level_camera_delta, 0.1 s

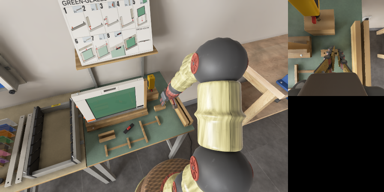R 138 803 579, -11 94 32, 94 0 33, 8. Base. Head -19 52. Camera 871, 0 79 62, 100 0 0

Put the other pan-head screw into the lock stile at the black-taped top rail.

R500495500500500500492 B500500500
